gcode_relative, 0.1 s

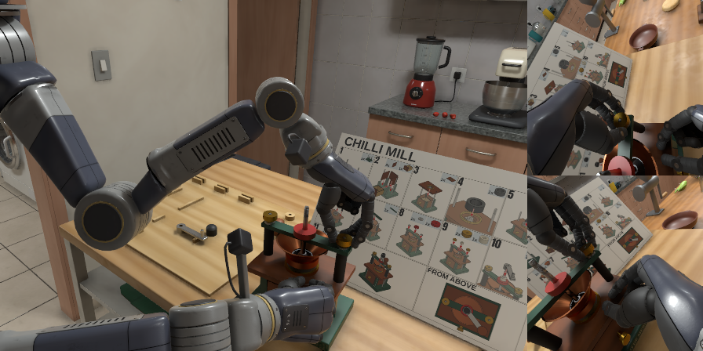R 512 -36 987, 44 80 -41, 88 -48 1, 0, tips 19 34 124, 17 55 124, 6 44 73, -10 40 64, -21 40 58. L 572 -24 1062, 0 0 -100, -93 38 0, 9, tips 17 -33 123, 26 -64 126, 5 -50 122, -10 -43 56, -22 -42 51. Base. Camera 270 -473 1392, 31 86 -40, 94 -33 3

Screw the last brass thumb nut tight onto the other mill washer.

T1 G91 G1 X0.0 Y0.0 Z0.0 A0.0 B0.0 C0.0 S3.2
T2 G91 G1 X0.0 Y0.0 Z0.0 A0.0 B0.0 C0.0 S10.9
T2 M100 (index) 0.0 -1.1 0.1
T2 M100 (middle) 0.0 -2.0 1.2
